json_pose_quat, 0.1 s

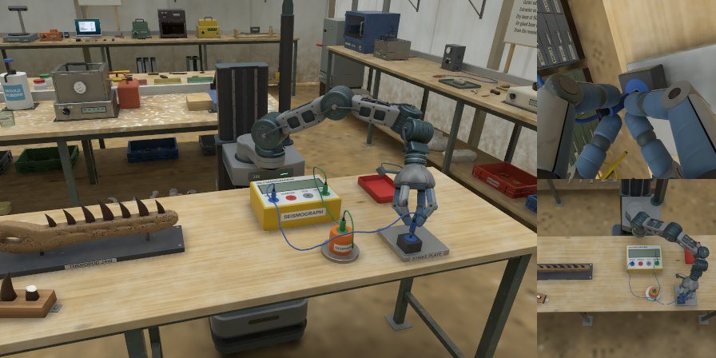R 706 308 102, 53 -24 -81, -30 84 -45, 13, tips 0 -21 156, 11 0 154, 0 11 154, -20 0 156. Base. Camera 1512 -336 695, -86 24 -44, 26 97 1
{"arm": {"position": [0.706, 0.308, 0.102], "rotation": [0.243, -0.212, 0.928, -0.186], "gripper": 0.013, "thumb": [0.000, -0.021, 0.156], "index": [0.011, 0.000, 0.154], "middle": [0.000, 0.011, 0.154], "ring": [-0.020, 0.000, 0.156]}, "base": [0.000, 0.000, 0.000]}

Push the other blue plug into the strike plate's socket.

{"arm": {"gripper": 0.000, "thumb": [0.000, -0.017, 0.155], "index": [0.006, 0.000, 0.153], "middle": [0.000, 0.006, 0.153], "ring": [-0.012, -0.003, 0.152]}}
